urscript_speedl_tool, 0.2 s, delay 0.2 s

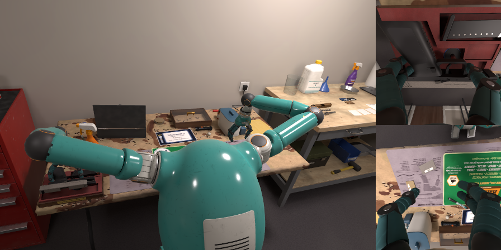R 355 752 1073, 1 100 0, -96 1 -28, 76, tips 0 -47 146, 12 46 147, -12 46 147. L -488 858 795, 1 100 -7, 97 1 24, 107, tips 0 63 146, 12 -65 147, -12 -57 147. Base. Camera 943, 5 54 84, 100 -9 0

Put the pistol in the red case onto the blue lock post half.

speedl(in_tool([0.000, 0.000, 0.000, 0.00, 0.00, 0.00]), a=5) # right
rq_move(102) # right
set_thumb([0.000, 0.000, 0.000]) # right
set_index([0.000, 0.000, 0.000]) # right
set_middle([0.000, 0.000, 0.000]) # right
speedl(in_tool([0.006, 0.000, 0.050, 0.00, 0.00, 0.00]), a=5) # left
rq_move(69) # left
set_thumb([0.000, 0.000, 0.000]) # left
set_index([0.000, 0.000, 0.000]) # left
set_middle([0.000, 0.000, 0.000]) # left
set_base([0.000, 0.000, 0.00])
